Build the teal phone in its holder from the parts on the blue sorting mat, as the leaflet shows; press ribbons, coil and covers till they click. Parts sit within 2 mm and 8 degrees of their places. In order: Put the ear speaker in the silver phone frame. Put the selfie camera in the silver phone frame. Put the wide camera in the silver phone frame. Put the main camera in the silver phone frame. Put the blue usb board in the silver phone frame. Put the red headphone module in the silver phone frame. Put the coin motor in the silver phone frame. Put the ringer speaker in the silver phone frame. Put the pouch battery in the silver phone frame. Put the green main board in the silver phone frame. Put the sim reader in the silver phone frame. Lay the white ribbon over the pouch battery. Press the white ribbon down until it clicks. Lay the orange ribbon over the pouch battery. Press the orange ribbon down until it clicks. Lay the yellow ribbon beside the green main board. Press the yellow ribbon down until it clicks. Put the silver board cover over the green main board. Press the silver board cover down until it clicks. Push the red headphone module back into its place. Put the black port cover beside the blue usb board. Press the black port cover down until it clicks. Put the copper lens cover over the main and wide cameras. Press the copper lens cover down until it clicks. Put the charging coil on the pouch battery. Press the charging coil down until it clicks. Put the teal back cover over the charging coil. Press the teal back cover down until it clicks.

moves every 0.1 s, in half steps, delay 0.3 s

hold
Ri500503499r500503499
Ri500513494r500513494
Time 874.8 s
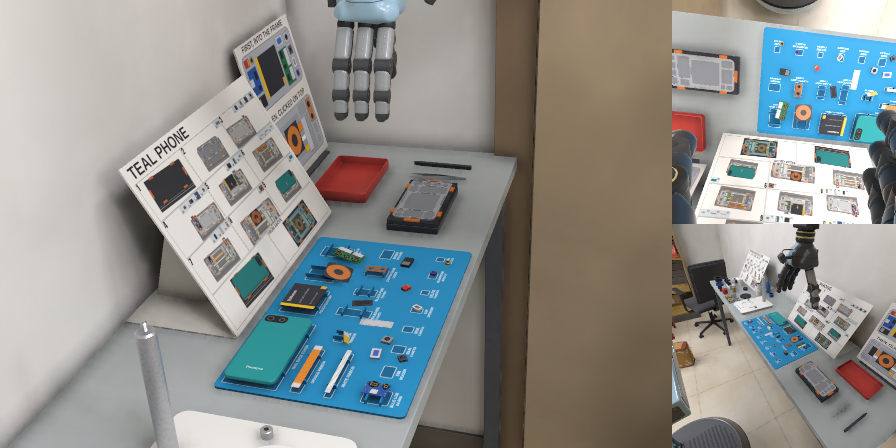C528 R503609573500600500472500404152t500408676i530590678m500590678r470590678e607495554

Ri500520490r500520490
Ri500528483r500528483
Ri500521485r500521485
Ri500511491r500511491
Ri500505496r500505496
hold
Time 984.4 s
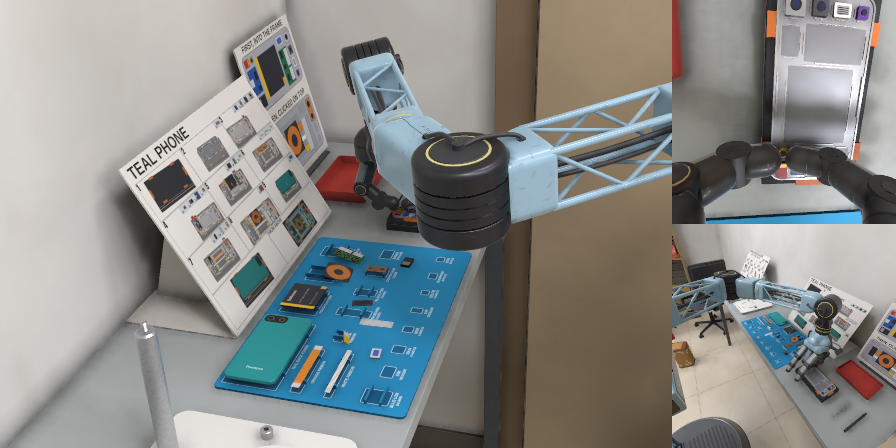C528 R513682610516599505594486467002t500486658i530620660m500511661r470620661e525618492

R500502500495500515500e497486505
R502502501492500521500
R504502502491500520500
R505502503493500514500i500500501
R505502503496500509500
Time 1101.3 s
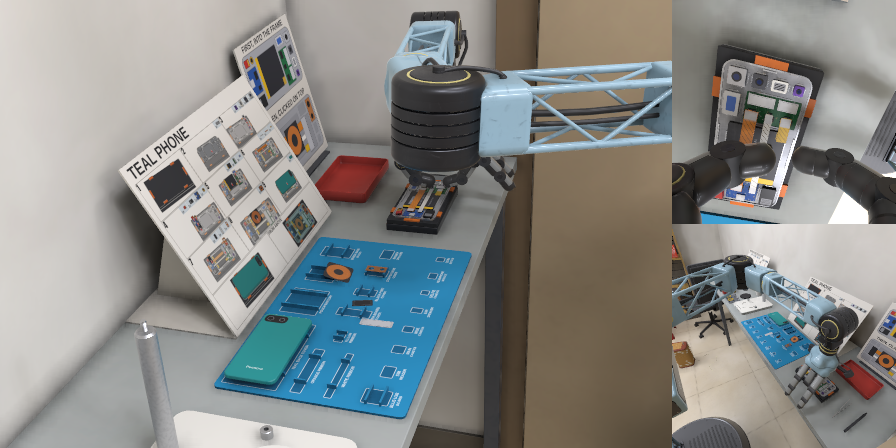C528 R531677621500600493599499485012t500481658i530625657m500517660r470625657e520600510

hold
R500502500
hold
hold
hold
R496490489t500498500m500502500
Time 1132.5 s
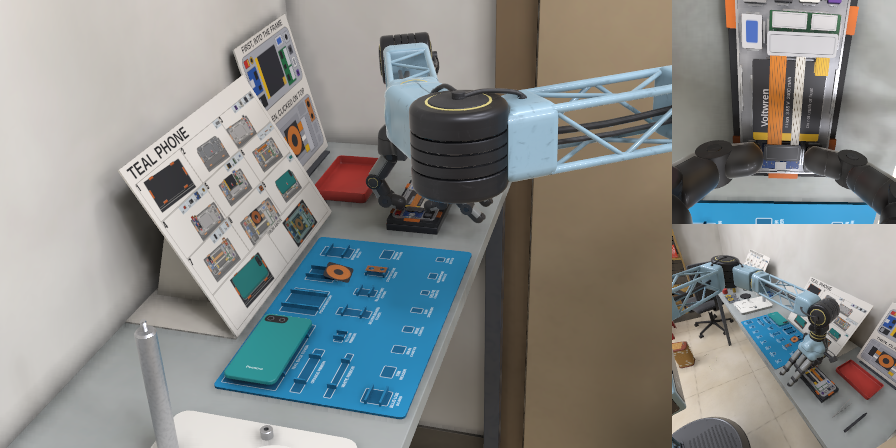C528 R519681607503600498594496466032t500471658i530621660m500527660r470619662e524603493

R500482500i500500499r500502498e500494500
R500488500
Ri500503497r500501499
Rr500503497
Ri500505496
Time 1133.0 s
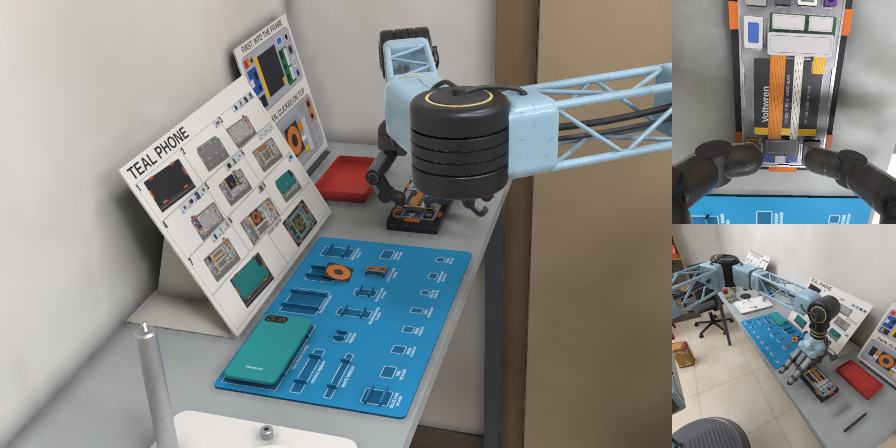C528 R519678607503600498594496466032t500471658i530622659m500527660r470623658e525602493

Ri500505496
R510500498499500497500i500503497
R528502491497500492500i500500499
R536502489495500491500i500501499e502504496
R532502489497500492500i500503497e501506498
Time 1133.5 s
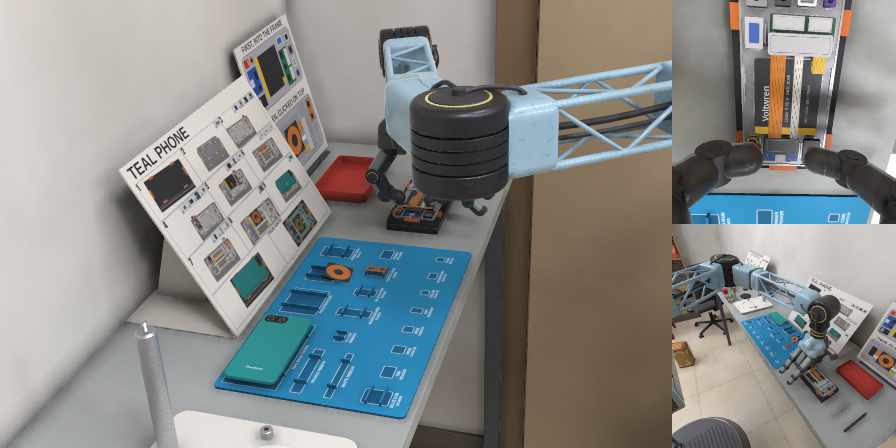C528 R519678607503600498594496466032t500471658i530625657m500527660r470623659e525602493

R519504493498500495500i500503497e501508498
R506504496i500504497e500502500
R503516499i500504496e498510504
R500514500i500503497e499508502
R502516501i500501499
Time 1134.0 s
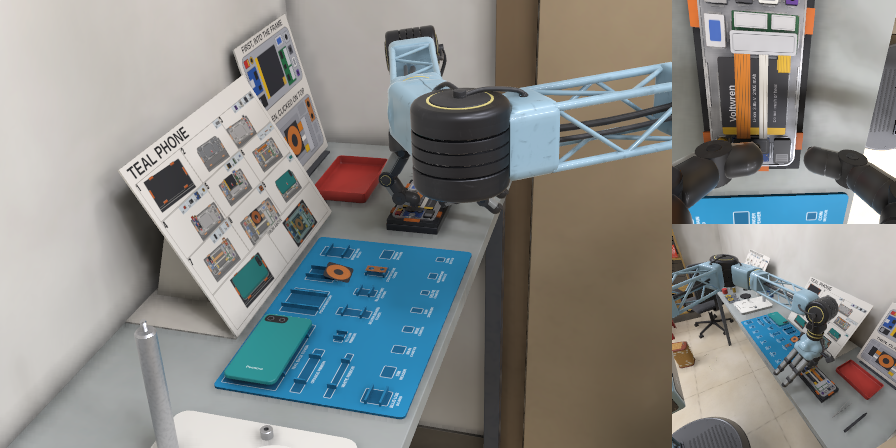C528 R525679605509600495594490466032t500471658i530622660m500527660r470623659e525602492

hold
hold
Rt500500502
Rt500499503
hold
R503500499
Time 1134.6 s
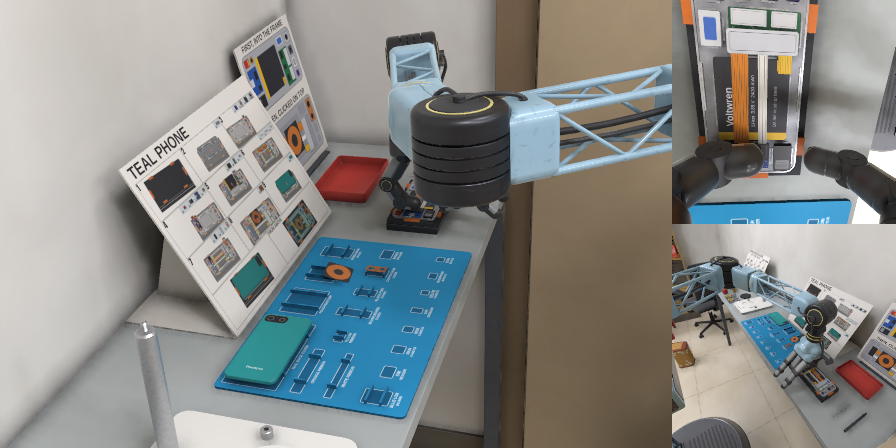C528 R525681605508600496594491467032t500471656i530625657m500527660r470623659e525603492

R502492501t500499503
R497488501498500499500t500499503
R489486504499500502500t500500501
R472484509502500505500t500500499e498494504
R460486514505500509500e498496504
R467492513505500509500e499496502
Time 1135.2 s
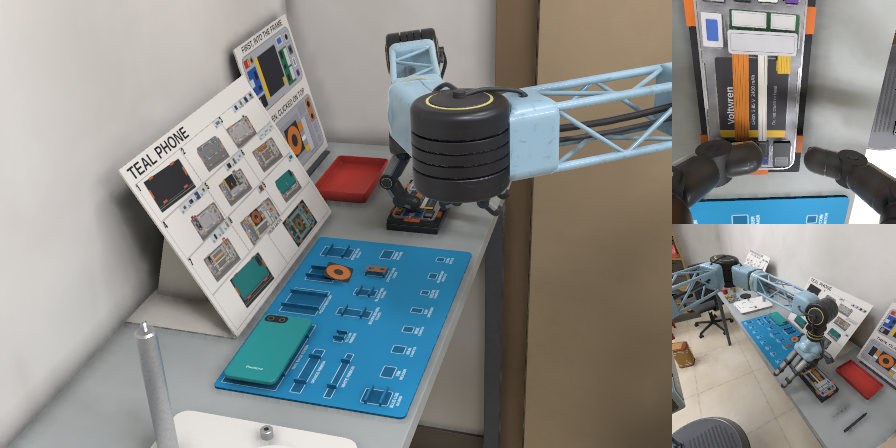C528 R525679605508600495594491467033t500470660i530625657m500527660r470623659e525602492

Rt500500499e499498502
R497498501
hold
hold
hold
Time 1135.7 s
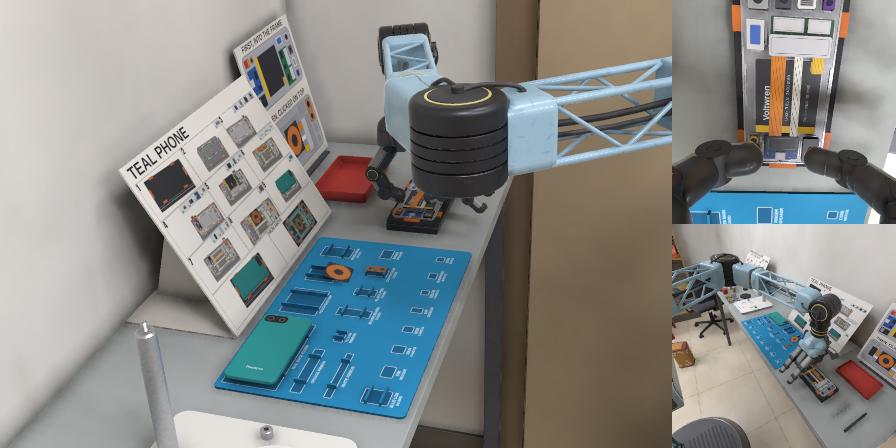C528 R519677607503600498594496466032t500471658i530625657m500527660r470623659e524601493

R497486492t500499500m500502500
R491474478
R479468452e518484453
R469474425e530490432
R460482408e539492419
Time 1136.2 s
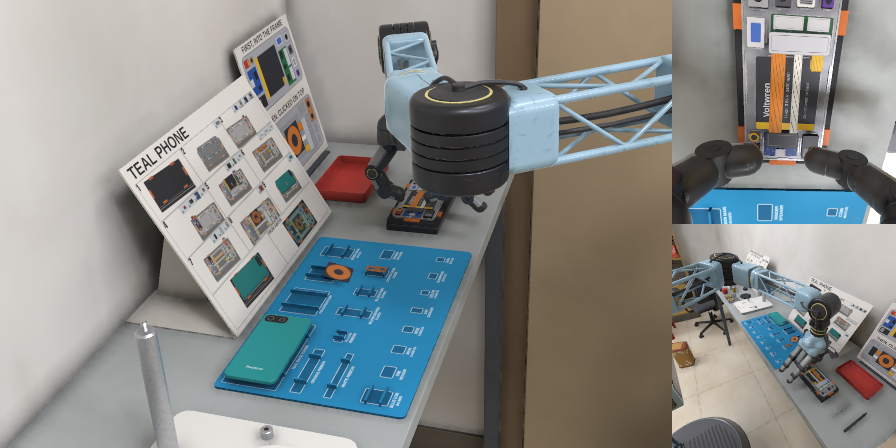C528 R518676606503600498594496466034t500470658i530625657m500527660r470623659e525600492

R456492397e543498414
R454496396e547498416
R456508397e546502422
R459524405e544512432
R459526414500500500500e538510443
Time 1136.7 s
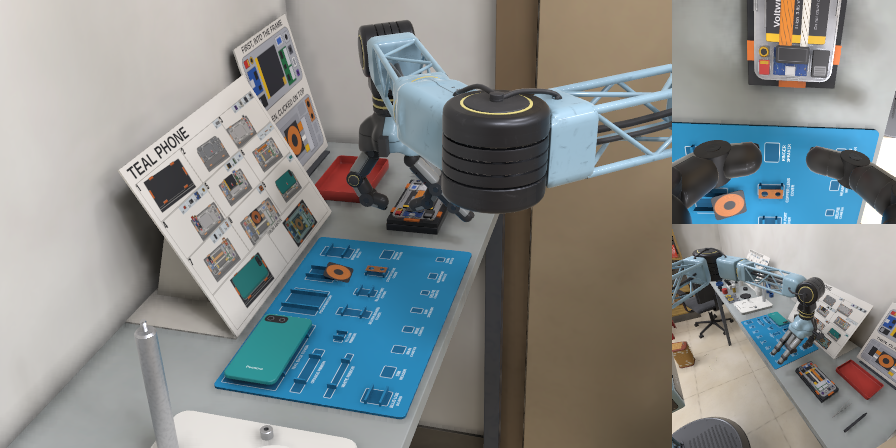C528 R509670585503600498594496466035t500470658i530625657m500528661r470623659e532598476

R473536441e527520462
R485530466
R497524488
hold
R500500500
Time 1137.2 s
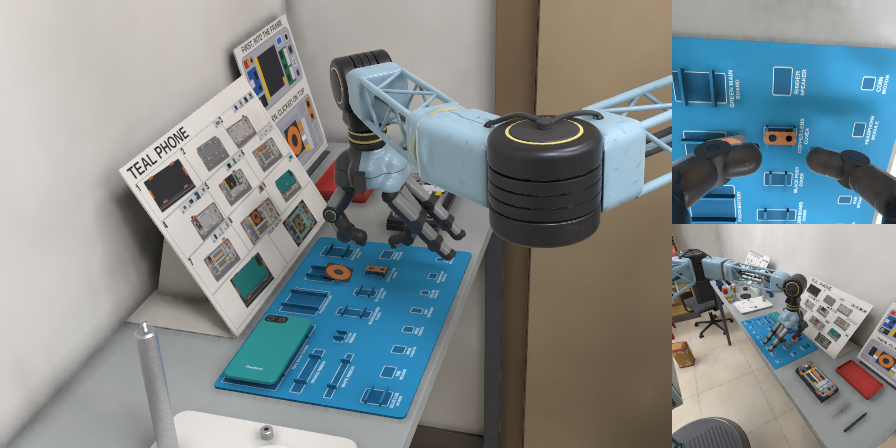C528 R500677565504600499594496466035t500470658i530625657m500528661r470623659e542600460

hold
hold
R499518502498498499500
R497534501496498498500e493518510
R496538503
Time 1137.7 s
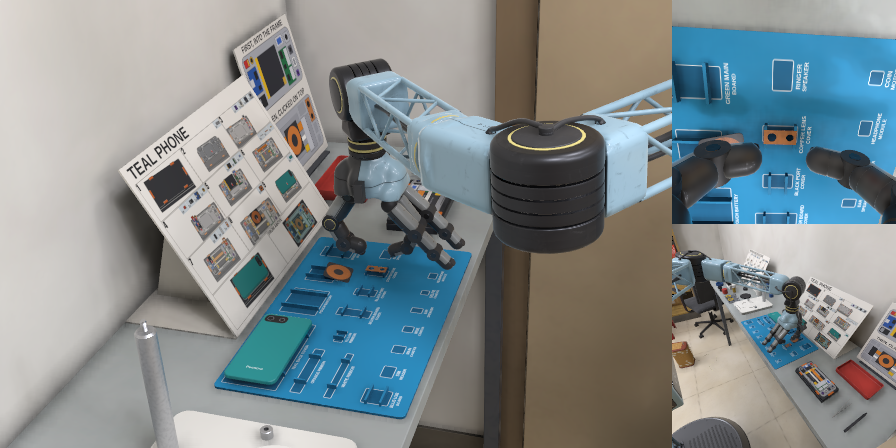C528 R500679564504600498594496466035t500470658i530625657m500528661r470623659e543601459

R497526501
R500516500
R501510498
R502506501
hold
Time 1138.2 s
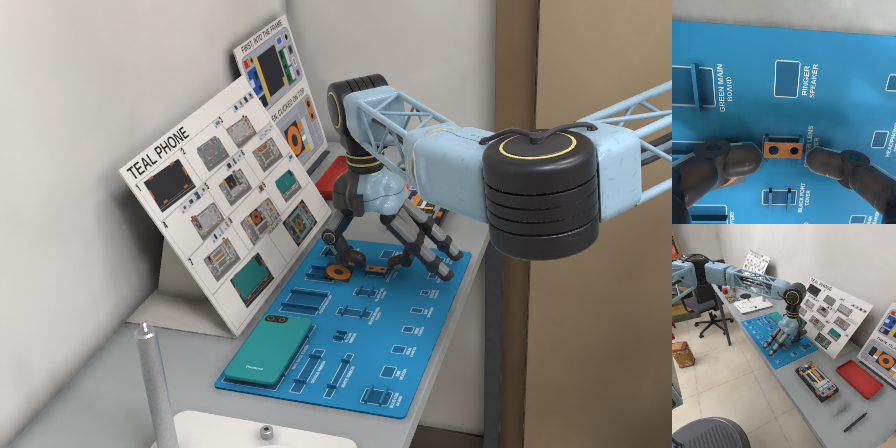C528 R499685564505600497594494467035t500470658i530625657m500528661r470623659e542604460

R500500500
Rt500502500m500498500r500502498
Rt500506500m500494500
hold
Rm500494500
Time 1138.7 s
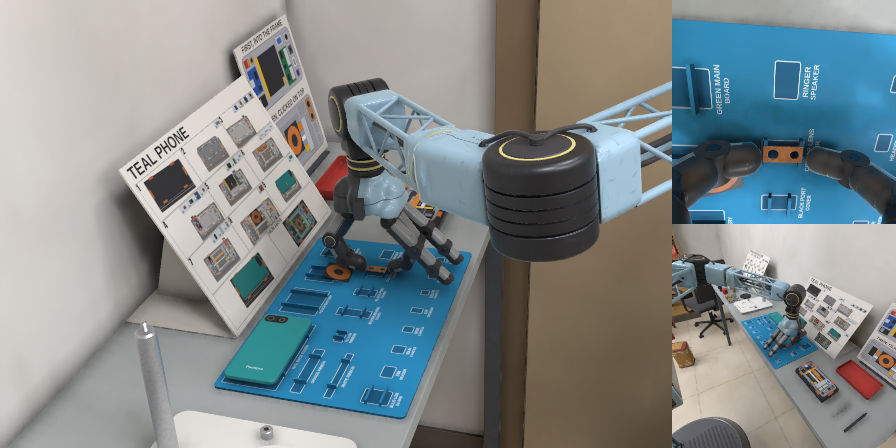C528 R499686564505600497594495467035t500470658i530625657m500528661r470623659e542605460

Rt500498500m500499500
Rt500500499i500498502m500497498r500502498
Rt500501498i500493506m500495497r500499501
Rt500503498i500493506m500494497r500496503
Rt500504498i500492506m500493497r500495504
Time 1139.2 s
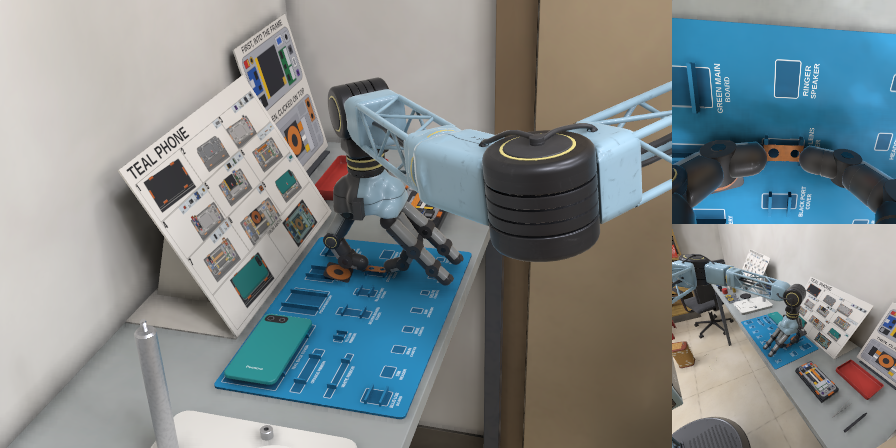C528 R499686564505600497594495467026t500473658i530625657m500523661r470622660e542605460

Ri500492506m500492497r500494505
Rt500505498i500492506r500492506
Ri500492505r500492506
Ri500492505
Ri500492505m500491496
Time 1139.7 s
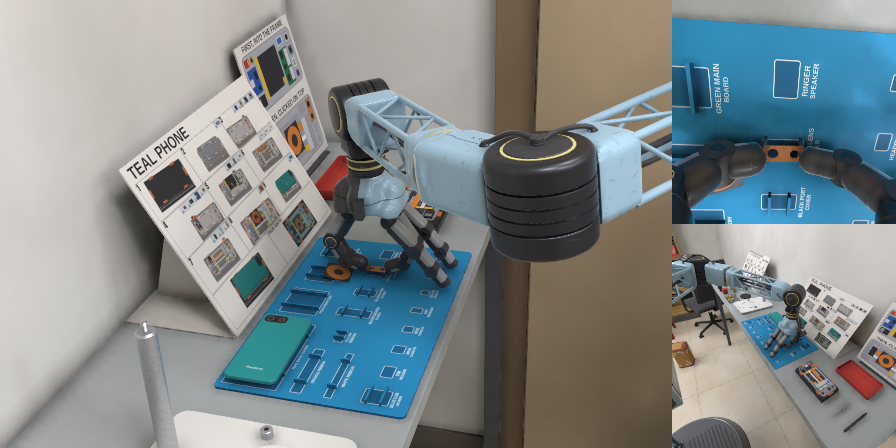C528 R500686564505600497594495467025t500473658i530614665m500522660r470615665e542605460

Rt500504499i500492505m500493497
R499498502t500503499i500492504m500494498
R499492502i500495503m500495498r500501499
R501482503t500502499i500497501r500503498
R504468511t500501499i500501499m500497498r500505497
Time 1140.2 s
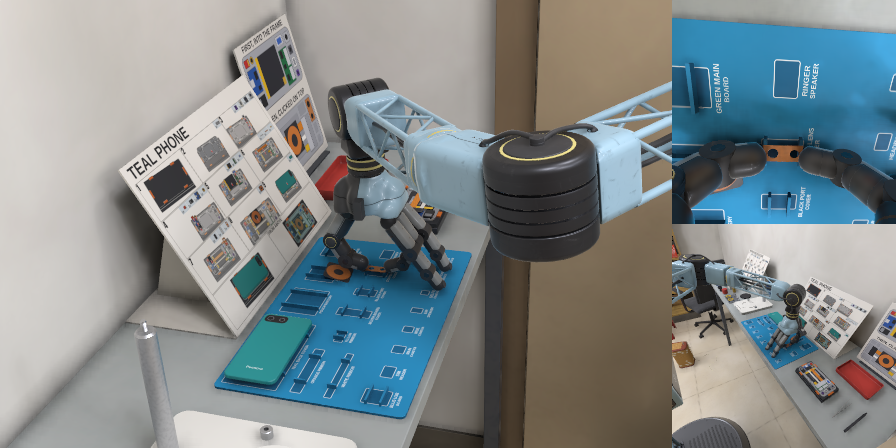C528 R500686564505600497594494467025t500474658i530605671m500522660r470608670e542605460

R511456528t500502500i500506496m500498500r500508494e489482515
R521452554i500508495r500507495e476482533
R528456580i500508496r500506495
R535466599501500498500i500506497r500506496e456482570
R539474609e453494580
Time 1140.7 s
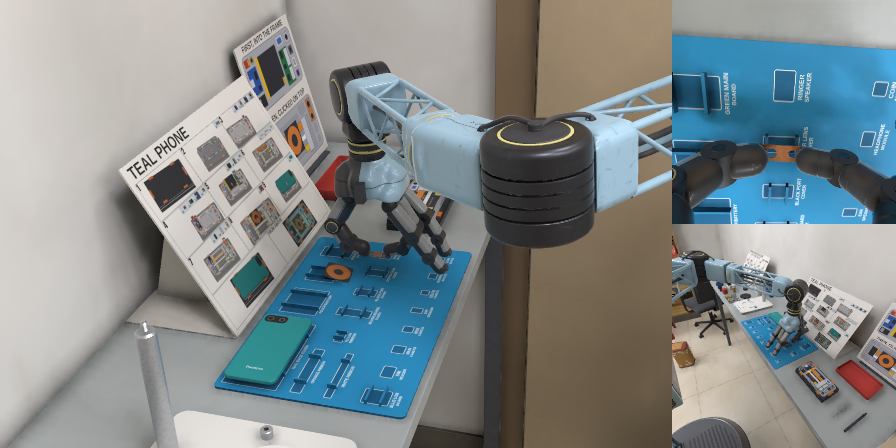C528 R501679568504600497594495467021t500475658i530605671m500520660r470611668e541601462

R540482612e452502586
R538486611502500501500t500502499i500501499e455496589
R539494614r500499501e458498593
R540504612i500502498m500499499e461506596
R540504612i500502498r500499500e465506601
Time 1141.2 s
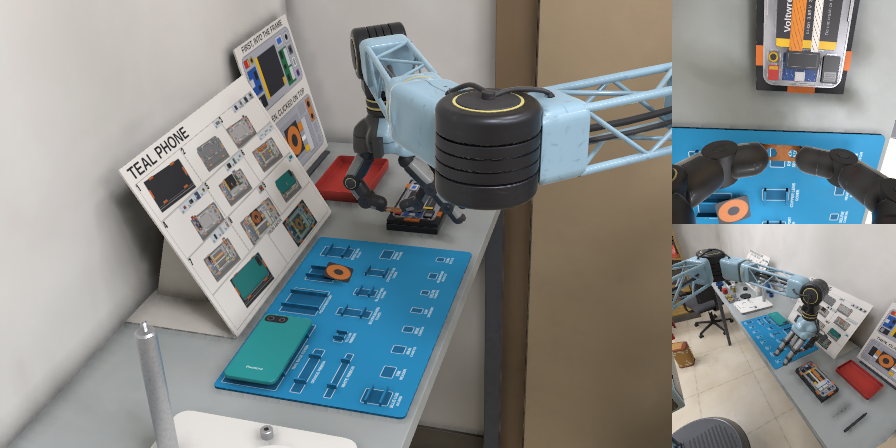C528 R510672593505600497594494467021t500475658i530612667m500520660r470617664e531598479

R541508613i500503498r500503497e469508603
R539516608i500503498r500504497e474516601
R535518603r500500499e480514597
R531532584i500499500m500498499r500497502e487520578
R520532556i500498501e493522552
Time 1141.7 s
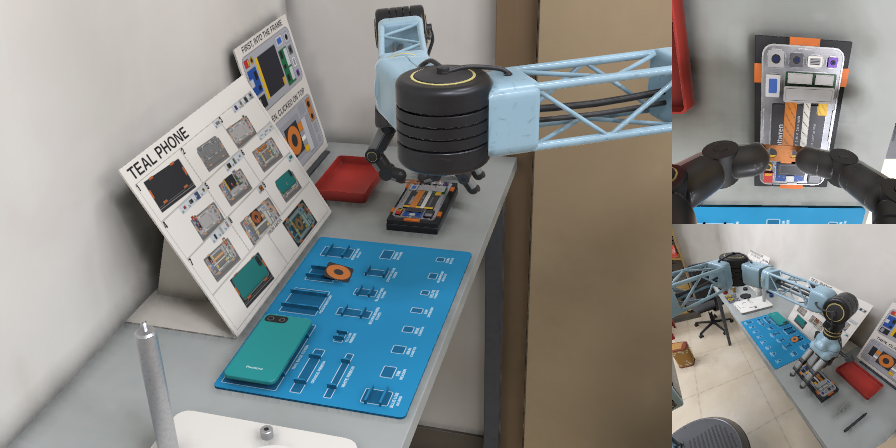C528 R520673621504600497594495467020t500476658i530615665m500520660r470617663e521599504

R509522527r500498502
R503510508i500499501r500498502
hold
hold
R500500500
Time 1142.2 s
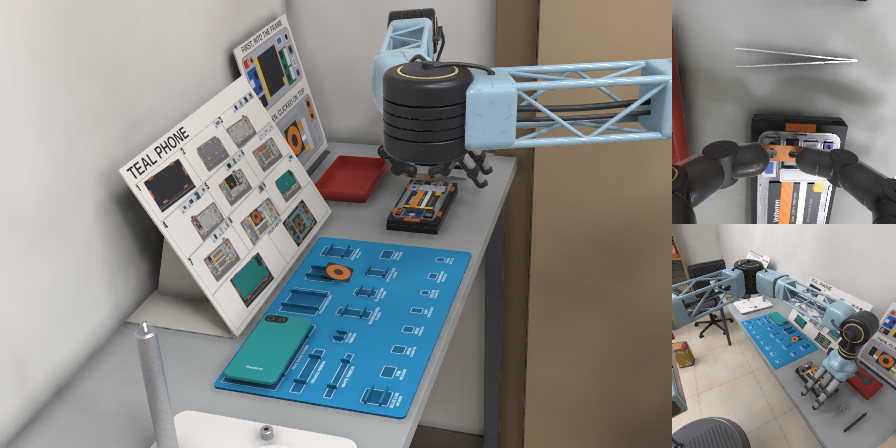C528 R525679637504600497594496467020t500476658i530614665m500520660r470615664e518603522

hold
R500506500m500499500
R501510498500498500500i500501499r500501499
R501512498i500502498r500502498
R502508501i500503498r500503498
R500506500i500504498r500503498
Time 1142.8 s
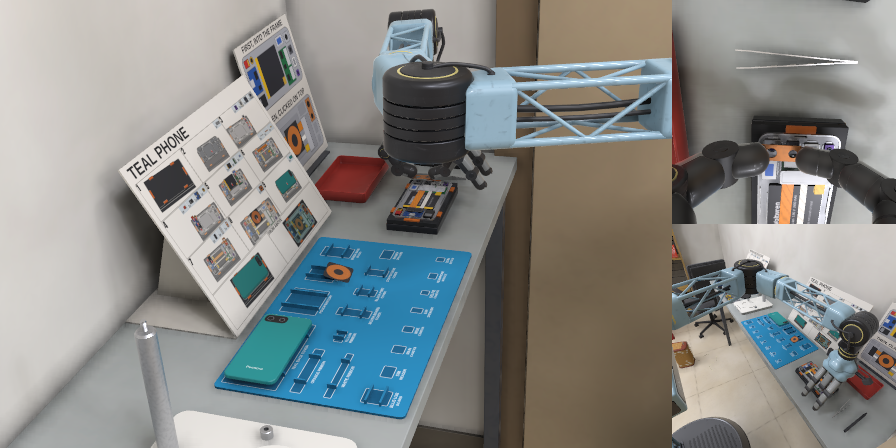C528 R525680637504600498594496467020t500476658i530614666m500520660r470614666e518603522

Ri500503498m500499499r500502498
Rt500499501i500502498m500501500r500503498
Rt500496501i500504496m500505500r500505495
Rt500493501i500508493m500507500r500507494
Rt500493502i500511491m500507500
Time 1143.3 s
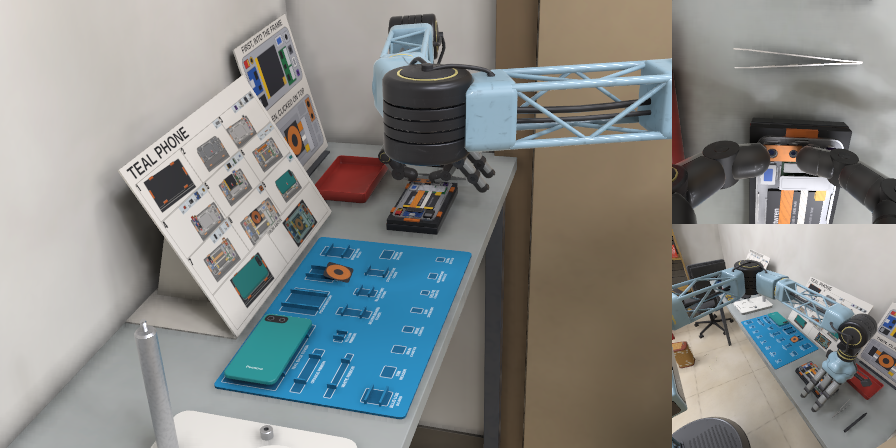C528 R525681636504600498595496468020t500477657i530619662m500520660r470617663e518603522

R500502500t500495501m500504500
Rt500496501i500505496
hold
Rt500499500
R500496500
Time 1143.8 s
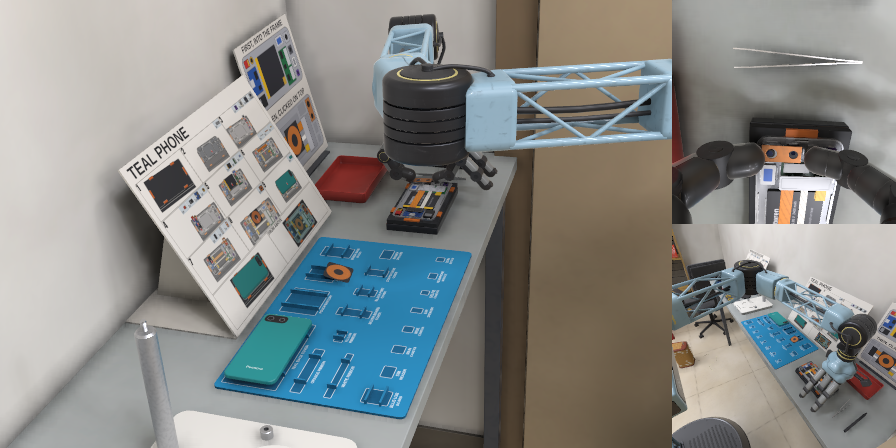C528 R525682636504600498595496468033t500471658i530624658m500527660r470624657e518603522

R500492500t500501500i500502498
R500486500
R500484500
R500488500e501498503
Re499502502
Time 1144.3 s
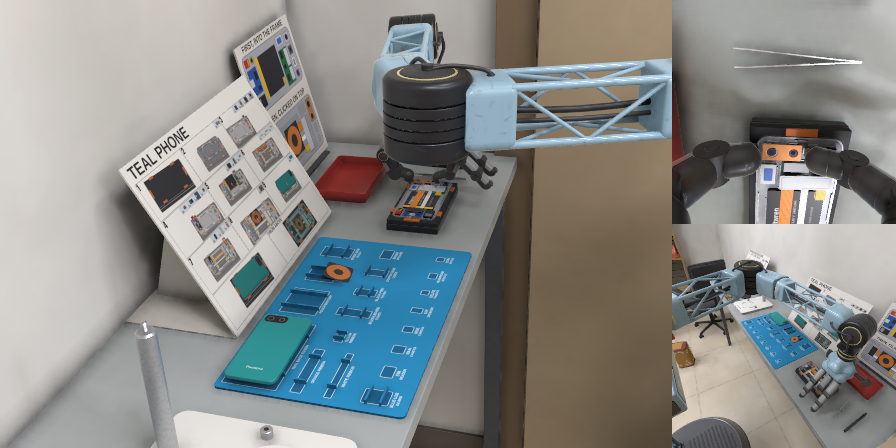C528 R525681636504600498595496468035t500469658i530623659m500528660r470624657e518603522

hold
hold
hold
hold
hold
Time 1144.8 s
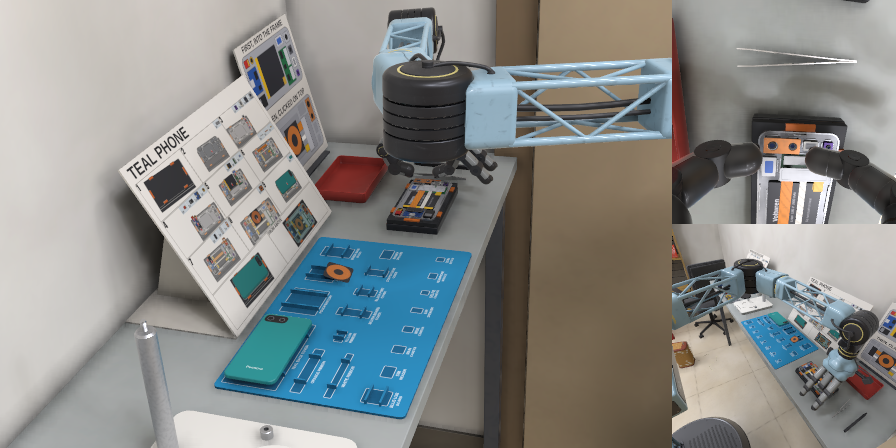C528 R525678636504600498595496468034t500470658i530623659m500528660r470625657e518602522

R500498500
hold
R501498498
hold
hold
hold
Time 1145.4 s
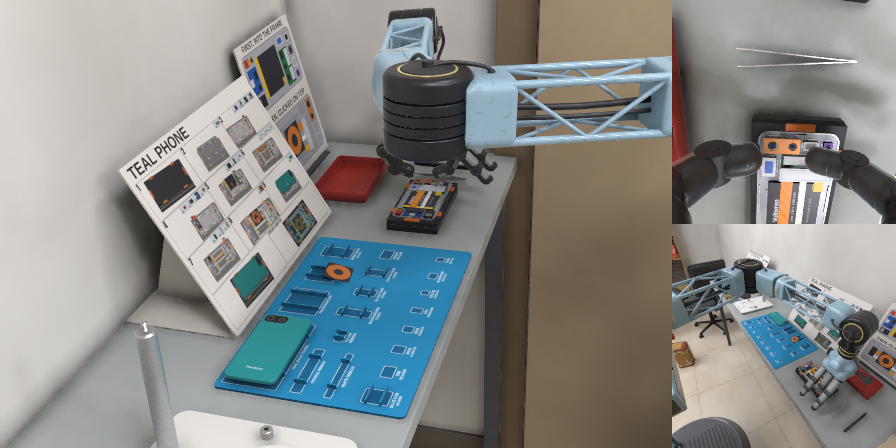C528 R525679636504600498595496468034t500470658i530623659m500528660r470625657e518602522

R480504508499500506500
R463508513500500509500e499498517
R467510513e498502513
R487510505e499508506
R500512500499500502500e499506502
R502516501e499510502
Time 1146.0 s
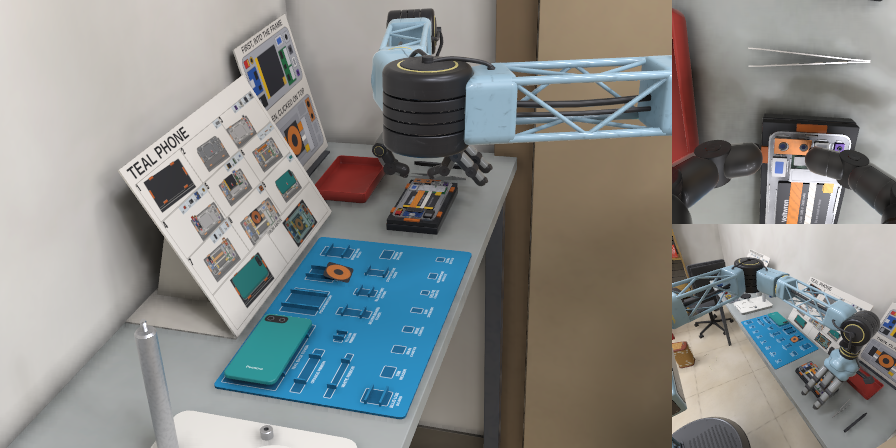C528 R521679637501600498595499468034t500470658i530623659m500528660r470625657e518601523

R502512501
hold
hold
Rm500502503
hold
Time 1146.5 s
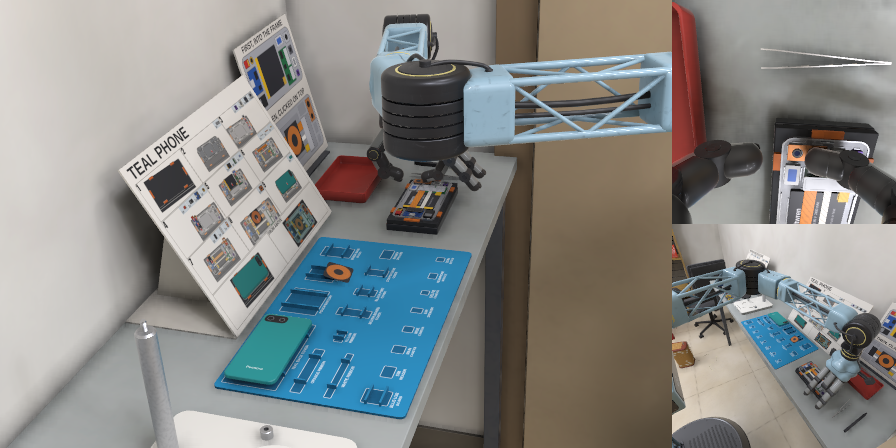C528 R520682638500600497595499468033t500470658i530623659m500527658r470625657e518603524

R500502500
R500494500m500503504
R500488500
R505484498
R516484494501500498500m500500499
R529484490501500494500m500499498e502502487
R529488490499500493500e501506489
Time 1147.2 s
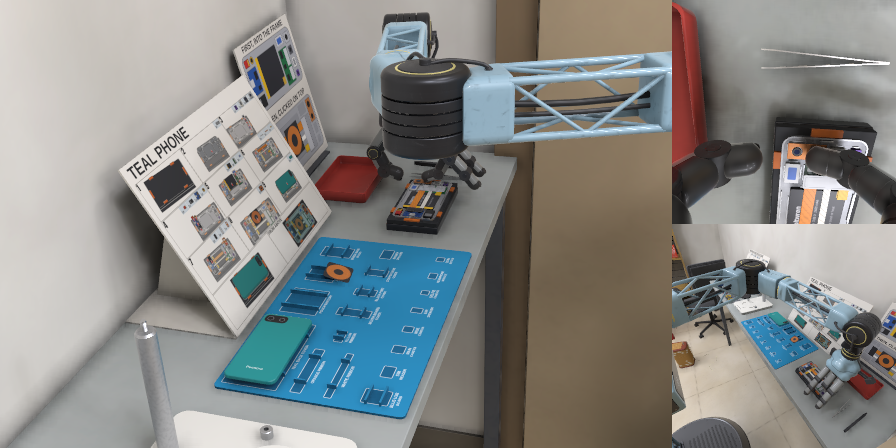C528 R520681638500600497595499468035t500470658i530623659m500529661r470625657e518602524

R517492493
R505496498499500497500
hold
hold
R494488490500494500500t500498500m500502500
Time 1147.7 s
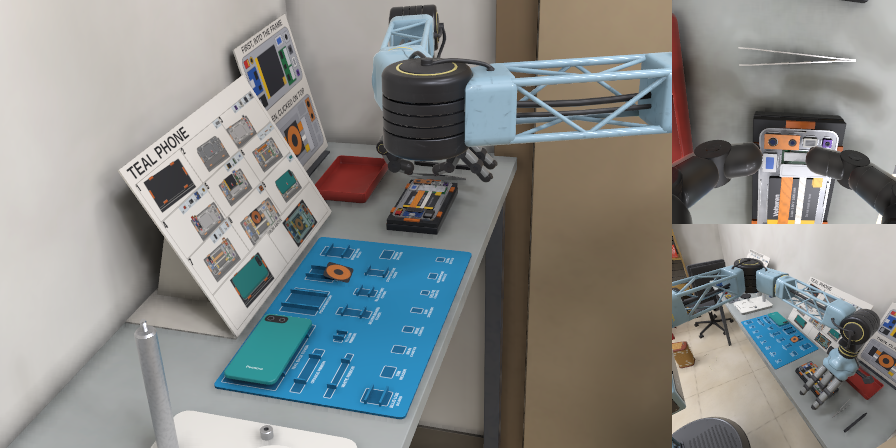C528 R525677636503600497595496468034t500470658i530623659m500528660r470625657e518601522

R488478479503486499500t500494500m500505500
R477474460505474498500e508492446
R470480446507464499500e512500428
R461484433507456499500e518502411
R457486422509450500500e525502401
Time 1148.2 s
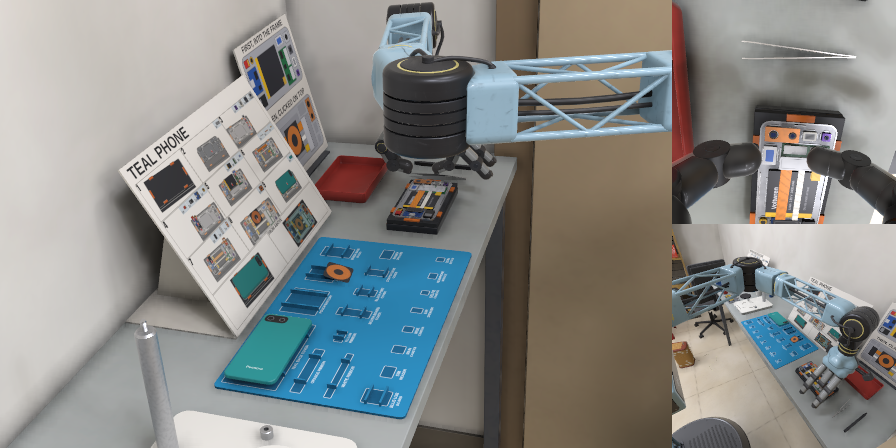C528 R524675634504600498596496472038t500469658i530623659m500530660r470625657e518600519

R450488410511442501500e533504389
R446488403511436501500e540504384
R444494400510434503500e545504386
R445500401509434504500e549508393
R445498401511434505500e551504398
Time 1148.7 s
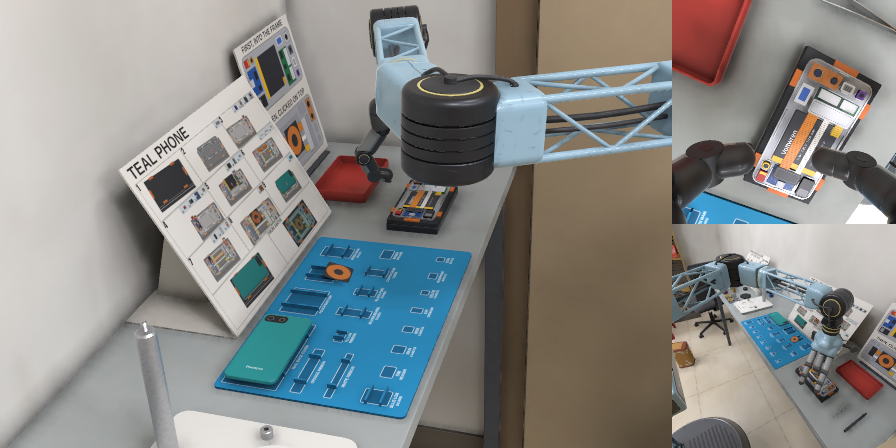C528 R514671617503600507599496511045t500465658i530623659m500533660r470625657e523600497

R447502402510434507500e553504403
R445506401507436508500e552504414
R446512403507436508500e551506425
R452514410505440509500e545508437
R457514419503446508500e539506450
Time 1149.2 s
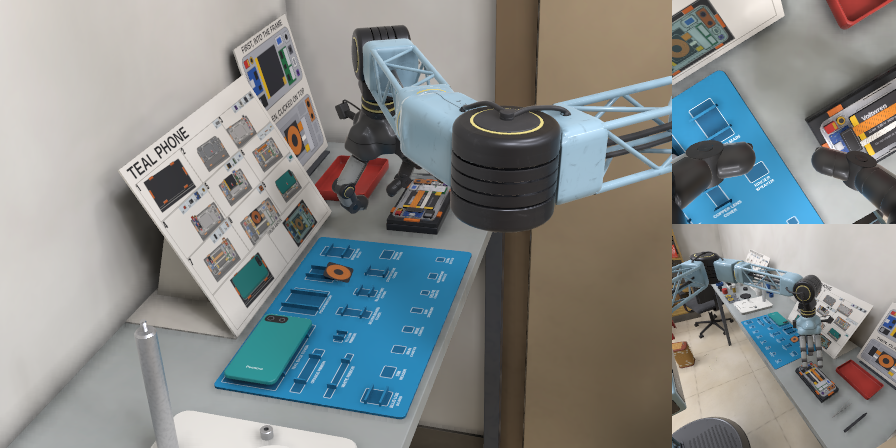C528 R500670593492599515577496564045t500465658i530623659m500533660r470625657e535601470

R461516433503454508500e531506464
R466520442501460507500e525510472
R474522457499472506500e516510481
R485526471498484504500
R493516488499494502500
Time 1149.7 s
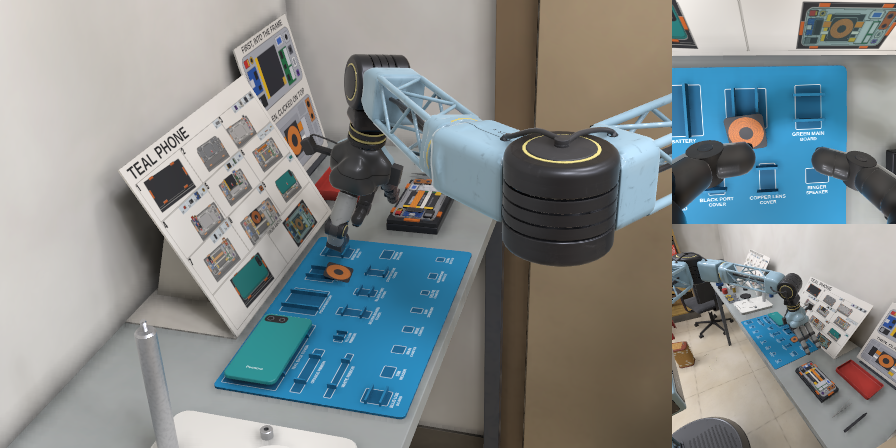C528 R488674571479597512537496593045t500465658i530623659m500533660r470625657e546604455

hold
R500500500
hold
hold
R503520499500498500500
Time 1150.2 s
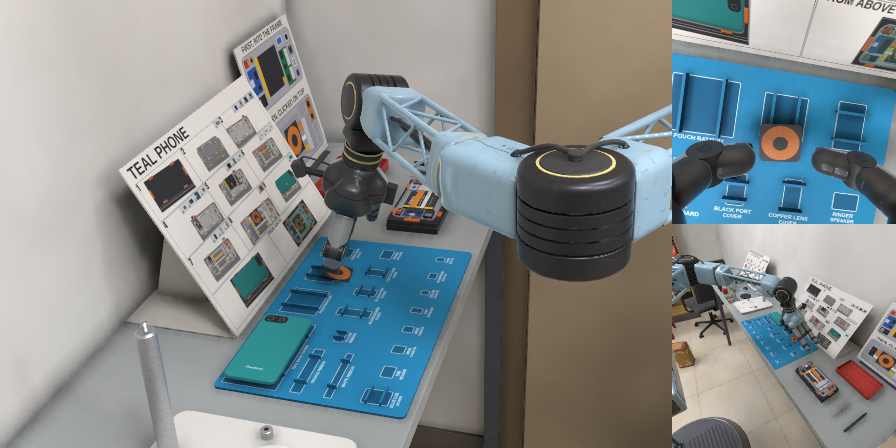C528 R484678564474596509524497597045t500465658i530623659m500533660r470625657e549606452

R505538498498496499500
R503540499e496520505
R497526501e496518505
R497516501e498514504
R497508501e496506503
hold
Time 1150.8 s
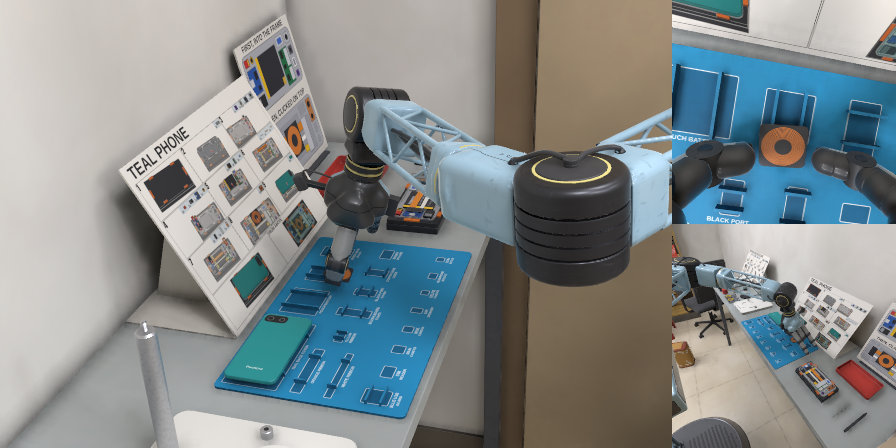C528 R484685564475596508522498598045t500465658i530623659m500533660r470625657e548608452

R499502502i500502498m500498500
Rt500503500m500495500
hold
Rm500495500
Rt500505500m500496500
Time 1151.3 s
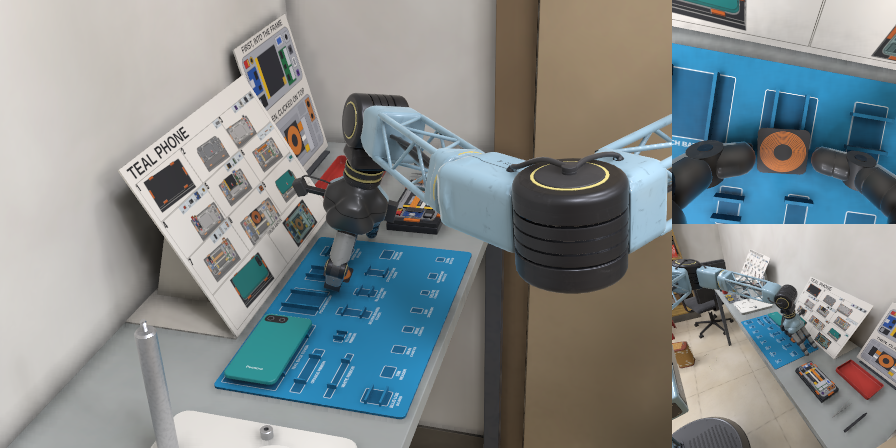C528 R484687564475596508522498597044t500464658i530623659m500532660r470625657e548610453

Rt500501500m500499500
Rt500503500i500501499m500497499r500497502
Rt500503499i500498502m500495498r500493506
Ri500496503r500493506
Rt500503499i500496503r500493505
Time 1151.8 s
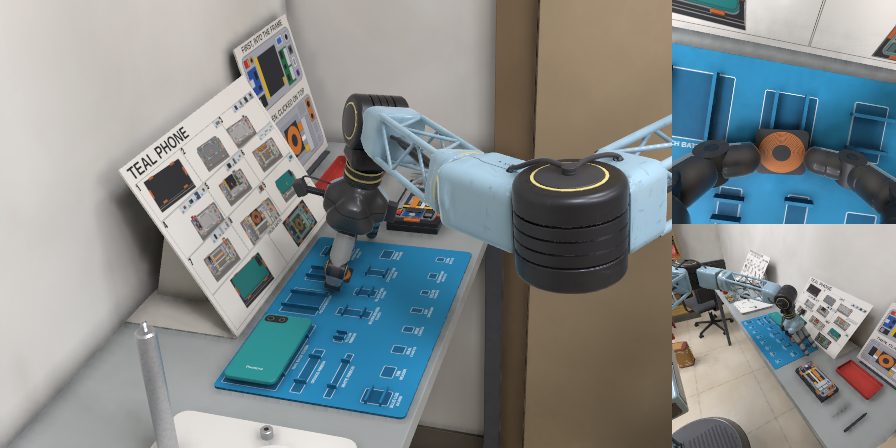C528 R484687564475596508522498597034t500469658i530622659m500526660r470624657e548610453

Rt500503499i500497503m500496499r500492506
Rt500504499i500499501m500495498r500492506
Rt500505499i500499501m500494498r500492505
Ri500496503m500494498r500492505
Rm500498500r500492505
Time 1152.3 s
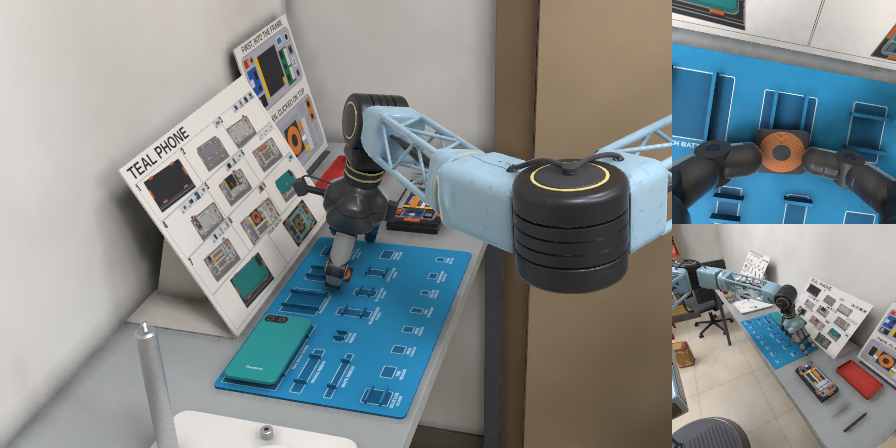C528 R484686564475596508522498597031t500470658i530615666m500524659r470617663e548610453

R498500499i500498501m500500501
R498494499t500501500i500501499r500494504
R500486500i500504497r500496503
R505474504i500508494m500500501r500498502
R512460517496502498500t500500501i500509493r500503499e490472511
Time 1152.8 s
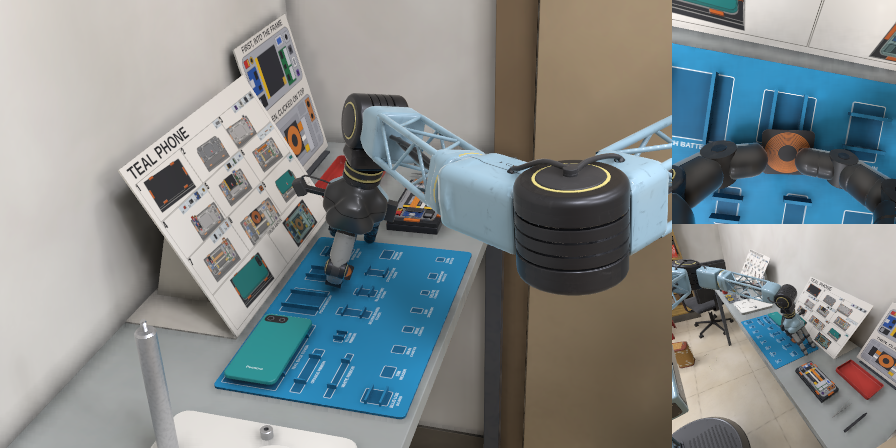C528 R484686564475596509522497597021t500475657i530610669m500519658r470614665e548610452

R524452534496504494500t500498501i500508494m500505501r500505497e478474527
R538452556496504489500i500508494r500505496e468472538
R549462570496504489500t500500501i500507494m500503501r500511491e462468553
R557472580496504489500t500498500i500505495m500503500e455476561
R561478585497504488500t500498500i500505495m500502500e455484567
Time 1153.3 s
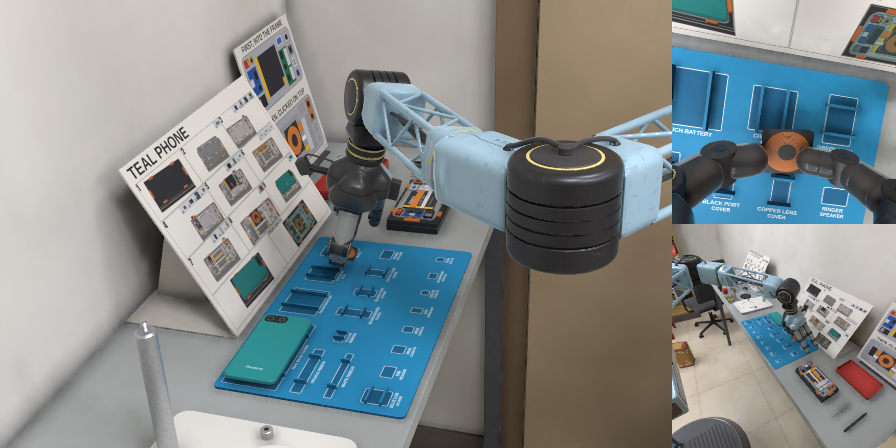C528 R487678568477597507524498597024t500474658i530616665m500522660r470614665e546605455

R562484587497504488500t500498500e454490569
R562496587495506487500e454494578
R560496588495506487500e454492582
R562502587495506487500e457498586
R562506587497504488500e459508585
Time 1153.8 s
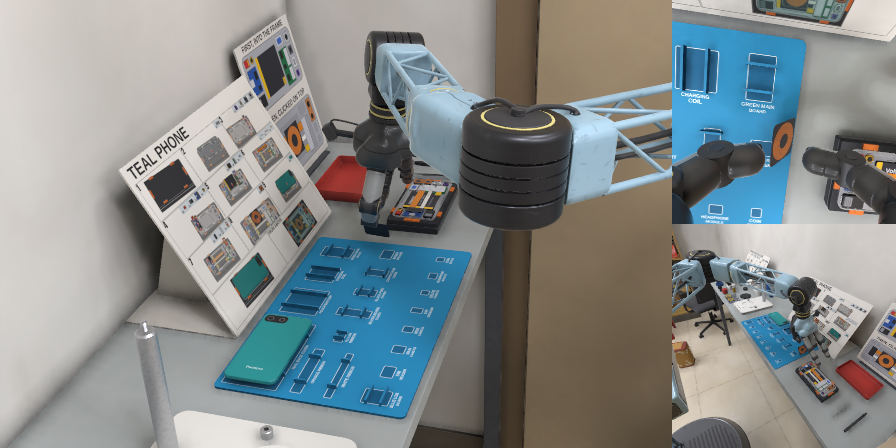C528 R502672589486599505527499596030t500472658i530624657m500525660r470625657e536600470

R560516582497504488500e464516580
R554522577497504488500e468514580
R544528561498504490500e477516562
R528530540e486520544
R516524519501502498500e493520519
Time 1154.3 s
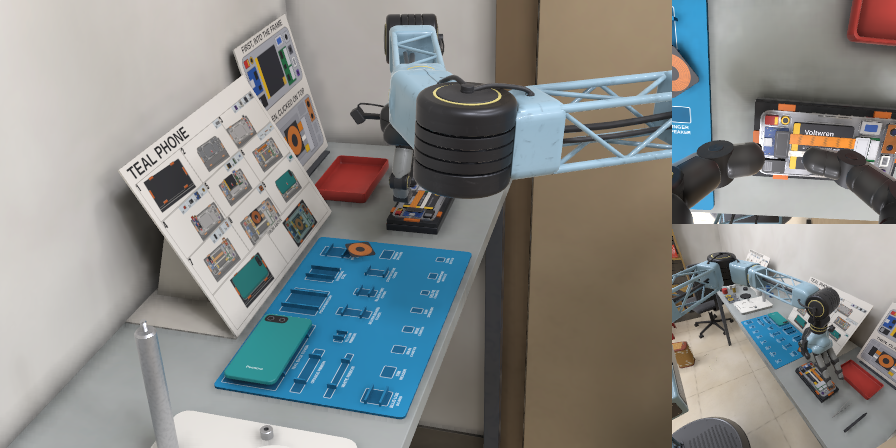C528 R517673610497600501531500595030t500472658i530624657m500525660r470625657e526600491

Re498510504
hold
hold
hold
R495488496t500499500m500501500
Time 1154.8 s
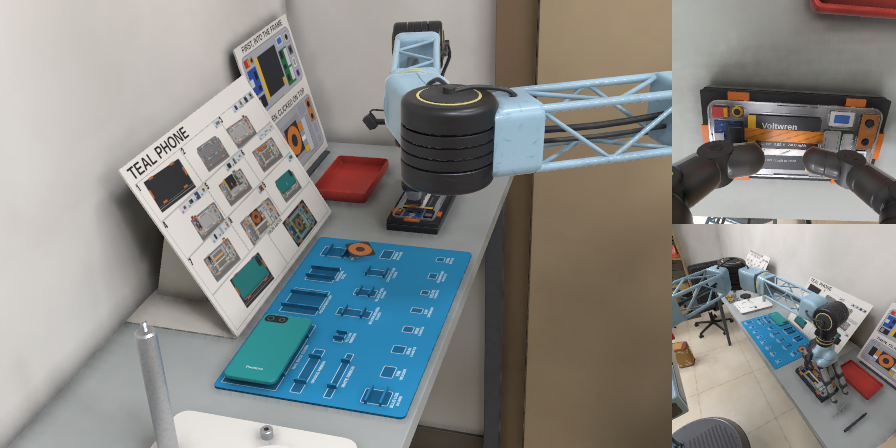C528 R523679617500600501533499595030t500472658i530624657m500526660r470625657e522604501

R490474489t500495500m500505500
R472464471t500493500m500508500e510484469
R454464452e515488459
R438472435498500499500t500496500e520490443
R431482427m500501500e523490442
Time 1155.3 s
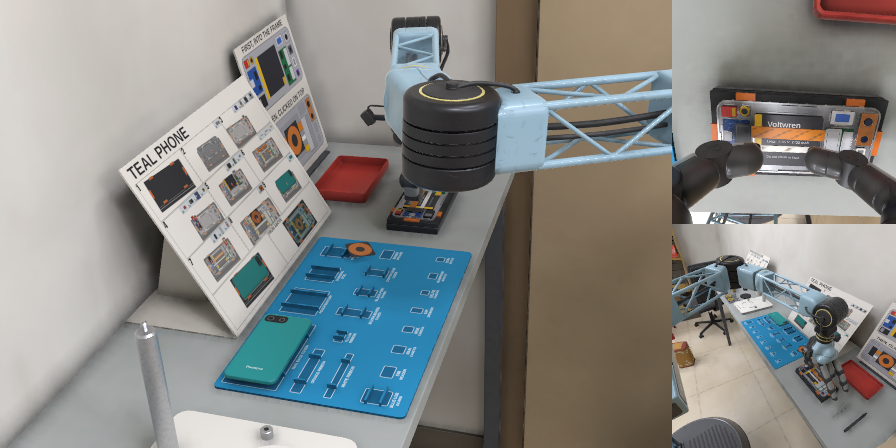C528 R521675616500600501533499595035t500470658i530624657m500528660r470625657e523602499

R430492424e526496437
R429500422499500502500e526500441
R433508426e523504451
R440516436e519510460
R457522455e512512475
